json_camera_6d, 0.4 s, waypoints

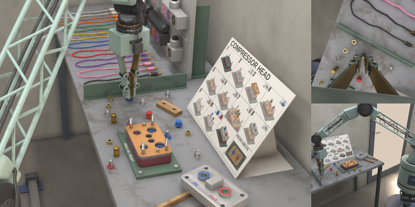R -95 -45 1823, -2 86 50, 80 -28 53, 11. Base. Camera 930, 3 -86 -50
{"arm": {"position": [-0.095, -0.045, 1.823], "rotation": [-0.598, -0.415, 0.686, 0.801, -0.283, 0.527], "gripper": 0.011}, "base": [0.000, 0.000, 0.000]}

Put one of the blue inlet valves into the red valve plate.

{"arm": {"position": [-0.056, -0.081, 1.673], "rotation": [-0.457, -0.457, 0.763, 0.889, -0.213, 0.405], "gripper": 0.009}, "base": [0.000, 0.000, 0.000]}
